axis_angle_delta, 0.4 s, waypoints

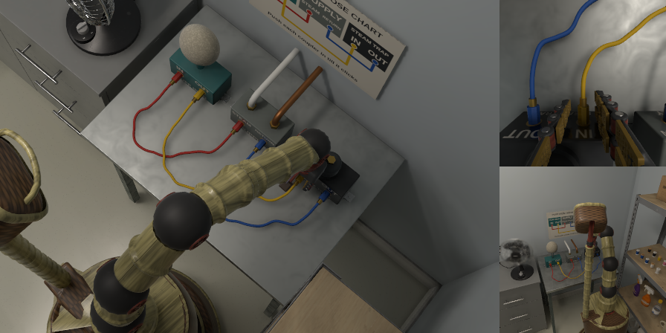R 596 -47 874, 0 0 -100, -16 99 0, 39. Camera 88 -275 2681, 23 18 -96, 73 -69 5

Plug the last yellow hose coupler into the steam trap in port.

position: -0.7 -0.1 0.9; gripper: 7.9
